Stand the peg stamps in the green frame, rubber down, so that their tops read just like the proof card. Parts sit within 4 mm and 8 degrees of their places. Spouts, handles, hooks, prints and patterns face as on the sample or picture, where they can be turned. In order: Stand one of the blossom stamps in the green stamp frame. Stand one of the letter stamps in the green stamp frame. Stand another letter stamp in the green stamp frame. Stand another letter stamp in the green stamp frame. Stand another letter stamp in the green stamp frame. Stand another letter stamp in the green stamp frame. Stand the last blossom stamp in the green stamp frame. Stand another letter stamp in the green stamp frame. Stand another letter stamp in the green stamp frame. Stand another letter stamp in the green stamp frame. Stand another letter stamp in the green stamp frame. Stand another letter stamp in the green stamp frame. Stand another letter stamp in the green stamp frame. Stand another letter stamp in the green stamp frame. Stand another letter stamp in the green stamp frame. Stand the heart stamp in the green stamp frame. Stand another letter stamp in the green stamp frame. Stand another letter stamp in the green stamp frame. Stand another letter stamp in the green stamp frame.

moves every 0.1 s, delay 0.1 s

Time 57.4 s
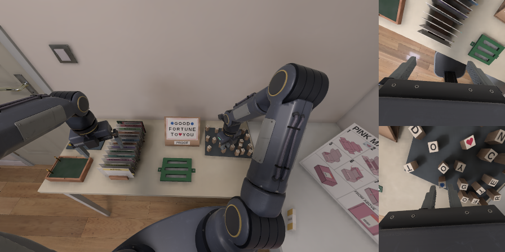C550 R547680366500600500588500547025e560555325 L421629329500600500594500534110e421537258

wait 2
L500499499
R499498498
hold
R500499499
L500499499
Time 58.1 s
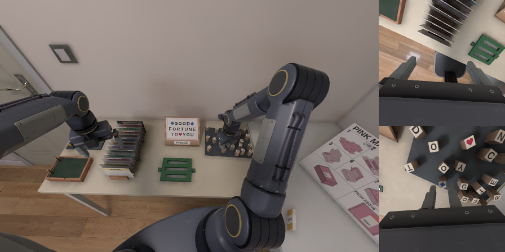C550 R547680366500600500588500547025e560555325 L421629329500600500594500534110e421537258

hold
R500501499
R501505499500499500500
R501511499500498500500
R500516499
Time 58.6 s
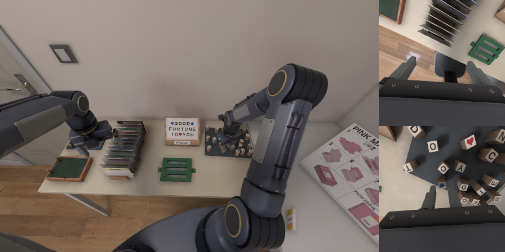C550 R547682366500600500587500548025e560557327 L421629329500600500594500534110e421537258

R500516500
R500512499
R500506499
hold
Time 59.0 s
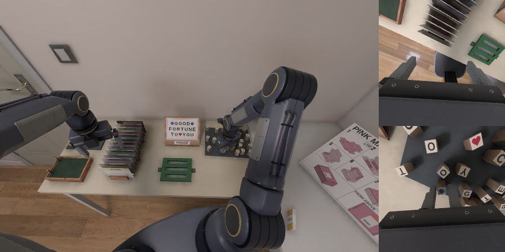C550 R547688366500600500587500549025e559560330 L421629329500600500594500534110e421537258

hold
R500499499
hold
R500499499500500500475
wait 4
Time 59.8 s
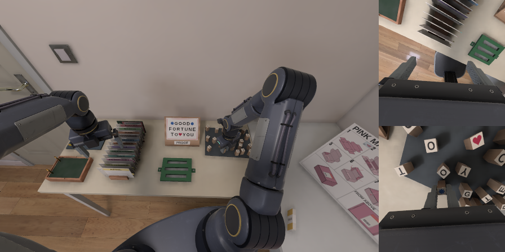C550 R547688366500600500587500549016e560560330 L421629329500600500594500534110e421537258

hold
R500496499
R500490499
R499482499
R499473499
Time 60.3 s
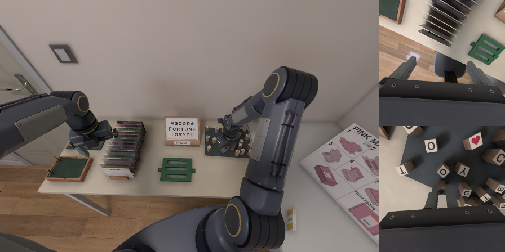C550 R548685366500600500587500549016e560557328 L421629329500600500594500534110e421537258

R495470498500498500500
R488471497500495500500
R475478494500490500500
R460487490500484500500
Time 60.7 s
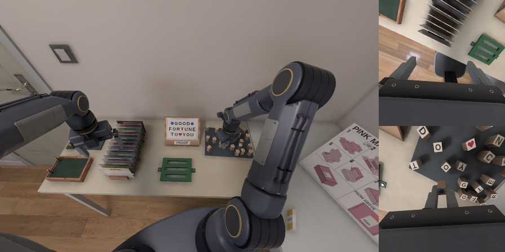C550 R544673365500600500585500553016e559551321 L421629329500600500594500534110e421537258

R449494488500479500500
R444498487500477500500
R441500486500476500500
R441500486500476500500
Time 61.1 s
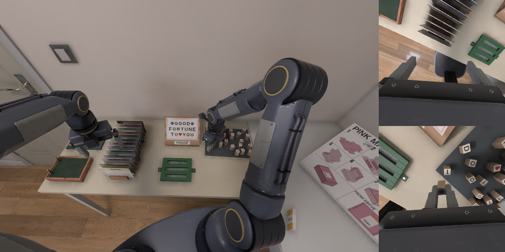C550 R522671360500600500564500577016e550550323 L421629329500600500594500534110e421537258

R441499486500476500500
R441499486500476501500
R442501486500476501500
R443503487500476500500
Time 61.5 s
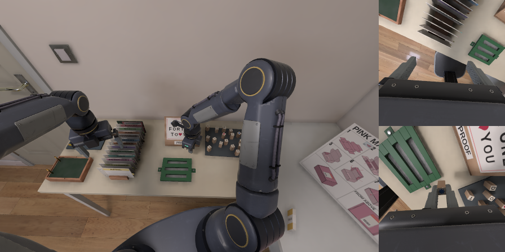C550 R497671355500600500533500594016e537553327 L421629329500600500594500534110e421537258

R449508488500479500500
R459514490500484501500
R475519494500490501500
R488521497500495500500e486517511
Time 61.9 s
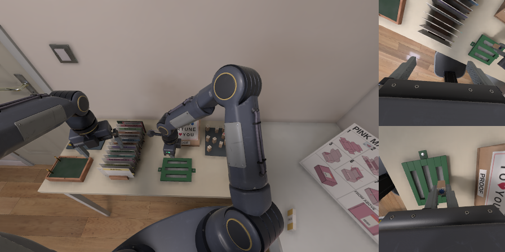C550 R477676350500600500505500600016e525560331 L422629329500600500594500534110e421537258

R497519499501498500500
R500514499 L501499499
R501508499
hold
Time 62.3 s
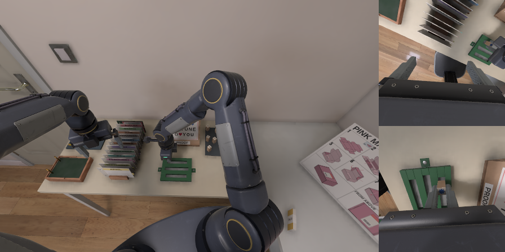C550 R475683350500600500502500600016e521564333 L422629329500600500594500534110e421537257

hold
hold
hold
R500500499
R500502500
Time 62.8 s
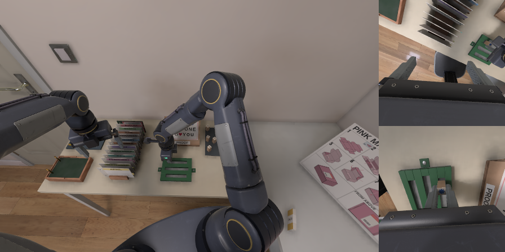C550 R475683350500600500502500600016e521564334 L422629329500600500594500534110e421537257

R499504500
R499505500
R499505499
R500505499
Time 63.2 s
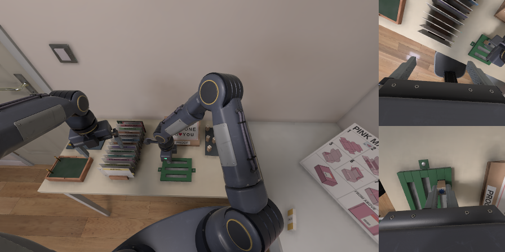C550 R474686350500600500502500600016e520565334 L422629329500600500594500534110e421537257

R500504499
R500503500
R500503500
R500503499
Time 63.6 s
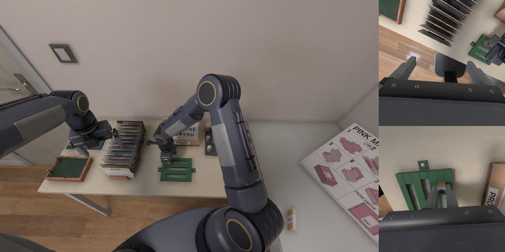C550 R474687350500600500502500600016e519566335 L422629329500600500594500534110e421537257

R500503499
R500503499
hold
R500499499
hold
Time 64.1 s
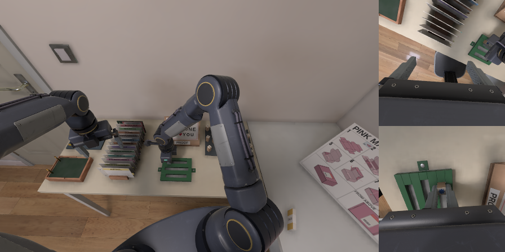C550 R474688350500600500502500600016e519567335 L422629329500600500594500534110e421537258

hold
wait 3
R500499500500500501510
R500500500500500501508
hold
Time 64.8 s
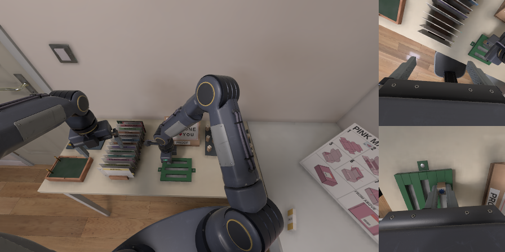C550 R474688350500600500502500600016e519567335 L422629329500600500594500534110e421537257

hold
hold
R500499499
R501497499
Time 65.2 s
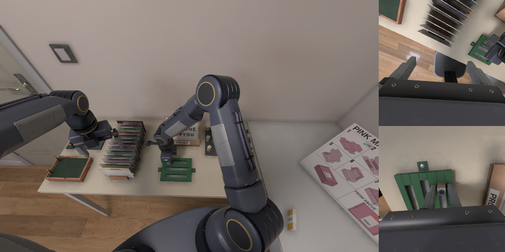C550 R474688350500600500502500600024e519567335 L422629329500600500594500534110e421537257

R501494499
R501489499499500500500
R500483499
R504481500
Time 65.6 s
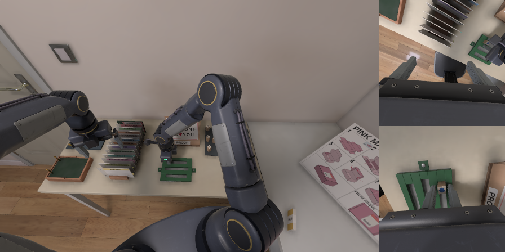C550 R474685350500600499502501600024e521564334 L422629329500600500594500534110e421537257

R512482502500499500500
R527486506500498500500
R543492510500496500500
R557496513500495500500
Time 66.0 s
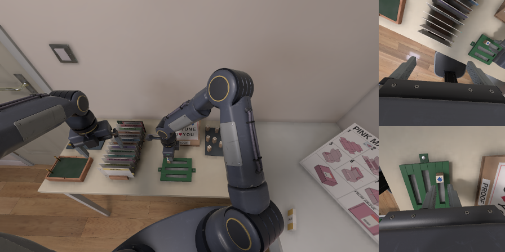C550 R482678352500600499500501600024e532560332 L422629329500600500594500534110e421537258

R564499514500494500500
R566500515500494500500
R567500515500494500500
R568500515500494500500
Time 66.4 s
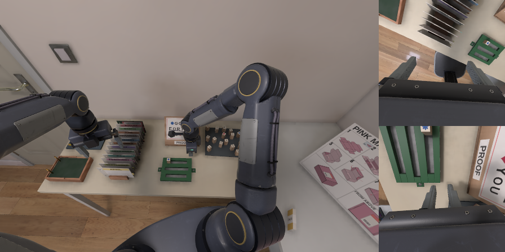C550 R509678358499600499492501600024e551558330 L422629329500600500594500534110e421537257

R568500515500494499500
R566500515501494499500
R567501516501494500500
R564503515500494500500
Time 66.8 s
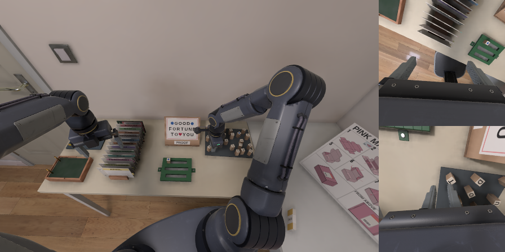C550 R537678365500600500483500599024e568558325 L421629329500600500594500534110e421537258

R557504513500494500500
R540503509
R524502505500498499500
R510500502
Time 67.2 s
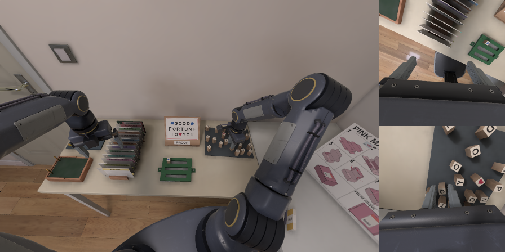C550 R558680370499600499477501597024e576561323 L421629329500600500594500534110e421537258

R503500500
hold
hold
hold
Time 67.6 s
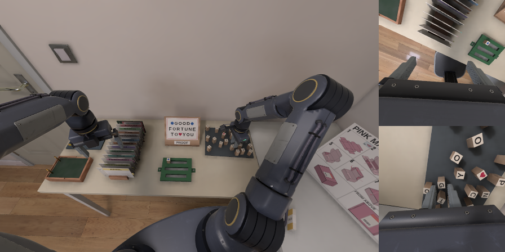C550 R560681371500600499476501597024e577562324 L421629329500600500594500534110e421537258

R499503499501500500500
R499507499
R499511499
R500513499
R500512499
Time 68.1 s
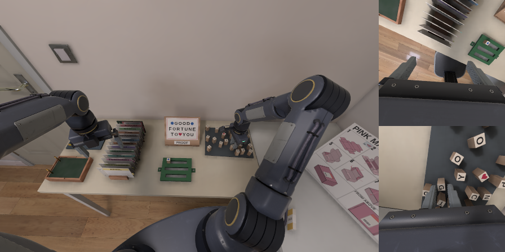C550 R560684371500600500476500597024e577564326 L421629329500600500594500534110e421537258

R500508499
hold
R500500499
hold
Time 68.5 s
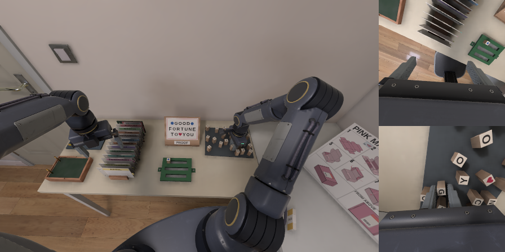C550 R560688371500600500476500597024e577566327 L421629329500600500594500534110e421537258

hold
R499499499500501500476
hold
hold
hold
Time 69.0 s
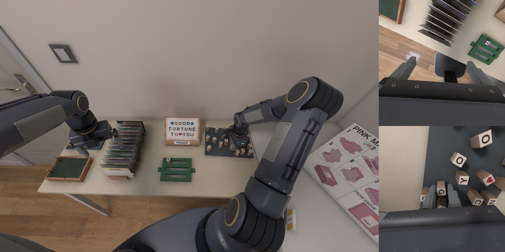C550 R560688371500600500477500597024e576566327 L421629329500600500594500534110e421537258

hold
hold
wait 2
R500496499
R500490499
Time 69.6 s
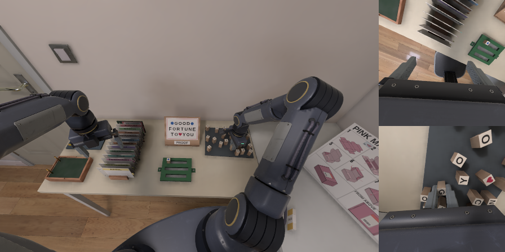C550 R560687371500600500477500597016e576565327 L421629329500600500594500534110e421537258

R500482499
R500473499
R495469497
R486470495500501500500
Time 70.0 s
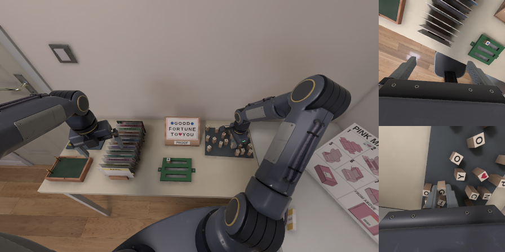C550 R560679371500600500477500597016e576559322 L421629329500600500594500534110e421537257

R471477492500502500500
R455487488500504500500
R442495485500506500500
R435498483500506500500
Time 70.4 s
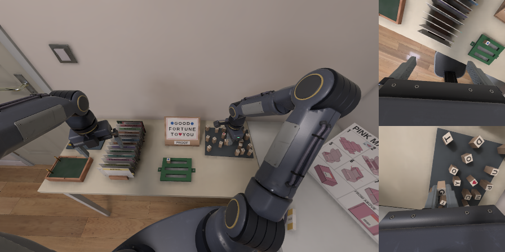C550 R545671367500600500481500598016e568554320 L421629329500600500594500534110e421537258

R433499482500506500500e471499513
R433499481500506501500
R435499482500506501500
R433500482500507500500
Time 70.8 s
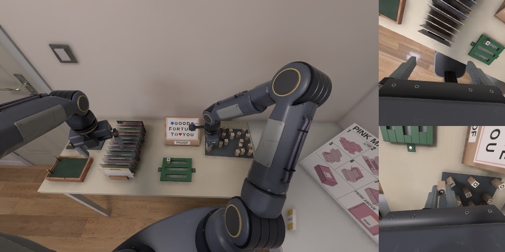C550 R517671360500600500490500599016e555554326 L421629329500600500594500534110e421537258

R434501483500507500500
R434503482500506501500
R442508484500505501500
R457515488500504500500
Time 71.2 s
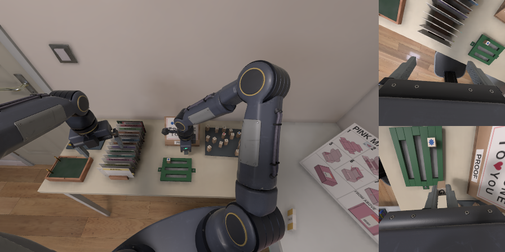C550 R489672353500600500499500600016e536557330 L422629329500600500594500534110e421537258

R472521492500503500500
R486524496500502501500
R496520498
R500515499
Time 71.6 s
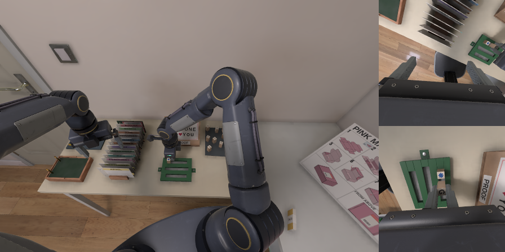C550 R479681350500600500503500600016e526562334 L422629329500600500594500534110e421537257

R500508499
R500503500
hold
hold
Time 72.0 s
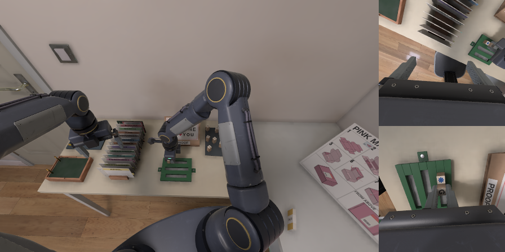C550 R479685350500600500503500600016e525564335 L422629329500600500594500534110e421537257

hold
R501499499
hold
R502499499
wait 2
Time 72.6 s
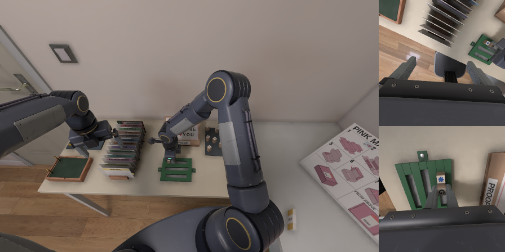C550 R479684350500600500503500600016e525564335 L422629329500600500594500534110e421537258

hold
R499501499
R498503499
R498504500
R500504500
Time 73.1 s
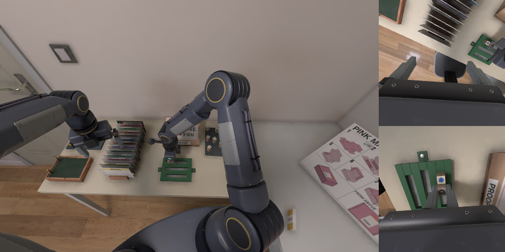C550 R479685350500600500503500600016e524565335 L422629329500600500594500534110e421537258

R500504499
R500503499
R500502499
R500503499
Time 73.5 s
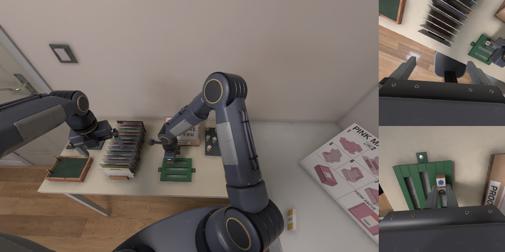C550 R478687350500600500503500600016e523565335 L422629329500600500594500534110e421537257

R500504499
hold
hold
hold
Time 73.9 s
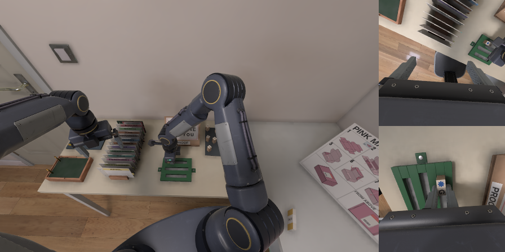C550 R478688350500600500503500600016e522566336 L422629329500600500594500534110e421537257

R500499499500500500510
R500499499500500500509
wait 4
R500498500
R501494500
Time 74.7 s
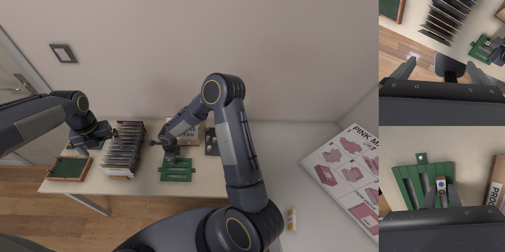C550 R478688350500600500503500600025e522566336 L422629329500600500594500534110e421537257

R501489499
R501484499
R504481500
R512482501
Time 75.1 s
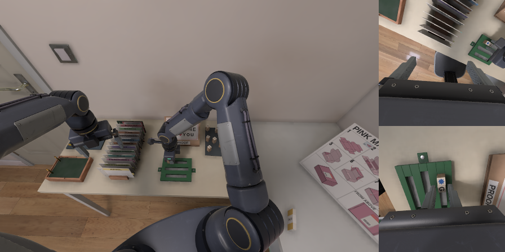C550 R478683350500600500503500600025e526562334 L422629329500600500594500534110e421537257

R526486503
R543492505500499500500
R556497507
R564499509
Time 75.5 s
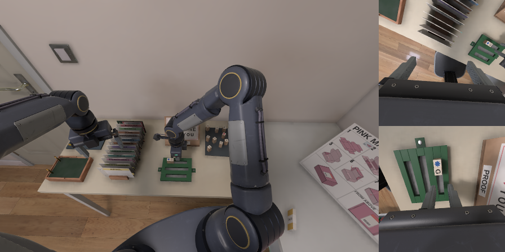C550 R492678352500600500502500600025e539558331 L422629329500600500594500534110e421537258

R567500509
R568500509500499499500
R568499509
R568500509500499500500
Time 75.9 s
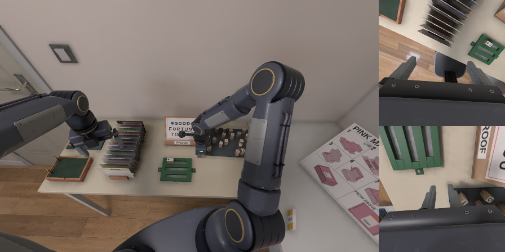C550 R520678356500600500501500600025e557555327 L421629329500600500594500534110e421537258

R568501509
R567502509500499500500
R564503508
R556503507
